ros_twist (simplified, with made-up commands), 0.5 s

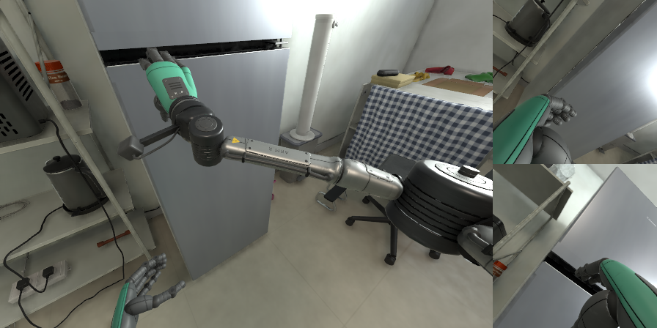R 623 196 487, 77 52 -37, 30 21 93, 96, tips 16 -12 123, 21 105 124, 4 106 126, -13 106 122, -28 104 102. L 403 186 128, 70 -70 -17, -69 -72 13, 80, tips 15 1 124, 21 -94 126, 4 -94 125, -13 -95 122, -28 -96 107. Base. Head 0 24. Camera 197 0 613, 79 0 -61, 0 -100 0

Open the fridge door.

right_twist: {linear: {x: 0.026, y: 0.017, z: -0.003}, angular: {x: 0.02, y: -0.03, z: 0.00}}
right_gripper: {position: 0.096}
right_thumb: {thumb_x: 0.000, thumb_y: 0.000, thumb_z: 0.000}
right_index: {index_x: 0.000, index_y: 0.000, index_z: 0.000}
right_middle: {middle_x: 0.000, middle_y: 0.000, middle_z: 0.000}
right_ring: {ring_x: 0.000, ring_y: 0.000, ring_z: 0.000}
right_little: {little_x: 0.000, little_y: 0.000, little_z: 0.000}
left_twist: {linear: {x: 0.000, y: 0.000, z: 0.000}, angular: {x: 0.00, y: 0.00, z: 0.00}}
left_gripper: {position: 0.080}
left_thumb: {thumb_x: 0.000, thumb_y: 0.000, thumb_z: 0.000}
left_index: {index_x: 0.000, index_y: 0.000, index_z: 0.000}
left_middle: {middle_x: 0.000, middle_y: 0.000, middle_z: 0.000}
left_ring: {ring_x: 0.000, ring_y: 0.000, ring_z: 0.000}
left_little: {little_x: 0.000, little_y: 0.000, little_z: 0.000}
cmd_vel: {linear: {x: 0.000, y: 0.000}, angular: {z: 0.000}}
head: {pan: 0.00, tilt: 0.00}
